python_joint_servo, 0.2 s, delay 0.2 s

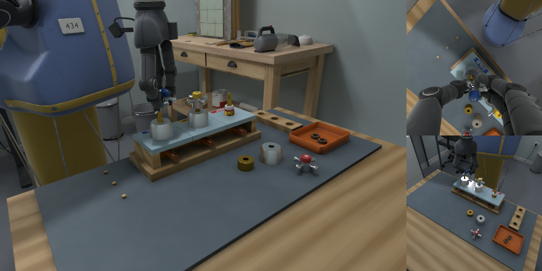R joints 127 38 -115 133 -70 20 70, 554 -154 984, -1 0 -100, -39 92 0, 13, tips 0 -19 175, 15 15 176, -15 19 178. Torso joints 597. Camera 941 -592 1165, -48 76 -43, 85 52 -3
arm.servo_j([2.214, 0.663, -2.012, 2.329, -1.214, 0.346, 1.220])
arm.gripper.move(0.013)
arm.move_thumb(0.000, -0.019, 0.175)
arm.move_index(0.015, 0.015, 0.176)
arm.move_middle(-0.015, 0.019, 0.178)
torso.move(0.597)

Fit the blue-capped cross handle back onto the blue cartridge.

arm.servo_j([2.247, 0.663, -2.012, 2.325, -1.214, 0.380, 1.216])
arm.gripper.move(0.000)
arm.move_thumb(0.000, -0.012, 0.173)
arm.move_index(0.015, 0.014, 0.176)
arm.move_middle(-0.015, 0.010, 0.175)
torso.move(0.581)
